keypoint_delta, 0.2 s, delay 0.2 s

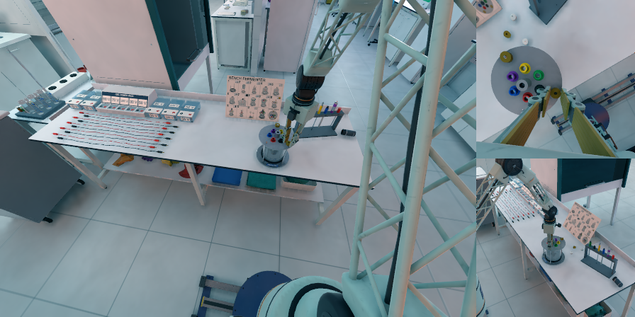R 272 653 655, 0 100 1, 65 0 -76, 29. Base. Camera 865, 0 78 63, 100 0 0

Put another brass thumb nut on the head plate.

R500505500511499486488499513 B500500500
